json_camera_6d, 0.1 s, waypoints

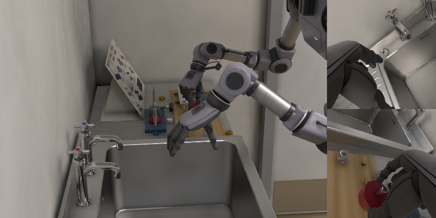R 124 -22 2092, 2 92 39, -57 33 -75, 31, tips 14 14 124, 23 74 126, 5 45 63, -12 43 56, -28 40 51. L 81 101 1340, 3 92 40, 100 -4 3, 96, tips 15 12 123, 26 -105 124, 5 -106 125, -16 -106 122, -40 -102 103. Base. Camera 923, -3 -92 -40
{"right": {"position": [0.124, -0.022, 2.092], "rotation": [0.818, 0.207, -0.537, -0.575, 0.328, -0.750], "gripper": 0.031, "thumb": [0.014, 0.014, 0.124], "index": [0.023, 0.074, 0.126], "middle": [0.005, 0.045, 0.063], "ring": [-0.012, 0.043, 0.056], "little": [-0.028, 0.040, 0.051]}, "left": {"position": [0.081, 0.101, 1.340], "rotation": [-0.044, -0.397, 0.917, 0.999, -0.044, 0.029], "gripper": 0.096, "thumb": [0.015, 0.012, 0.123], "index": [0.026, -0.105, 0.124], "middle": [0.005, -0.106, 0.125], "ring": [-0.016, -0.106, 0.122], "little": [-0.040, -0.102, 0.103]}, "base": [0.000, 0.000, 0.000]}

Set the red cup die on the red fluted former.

{"right": {"position": [0.023, -0.060, 2.086], "rotation": [0.817, 0.202, -0.540, -0.576, 0.328, -0.749], "gripper": 0.015, "thumb": [0.016, 0.030, 0.122], "index": [0.022, 0.057, 0.122], "middle": [0.005, 0.045, 0.063], "ring": [-0.012, 0.042, 0.056], "little": [-0.027, 0.040, 0.051]}, "left": {"position": [0.081, 0.101, 1.340], "rotation": [-0.044, -0.397, 0.917, 0.999, -0.044, 0.029], "gripper": 0.096, "thumb": [0.015, 0.012, 0.123], "index": [0.026, -0.105, 0.124], "middle": [0.005, -0.106, 0.125], "ring": [-0.016, -0.106, 0.122], "little": [-0.040, -0.102, 0.103]}, "base": [0.001, 0.000, 0.000]}
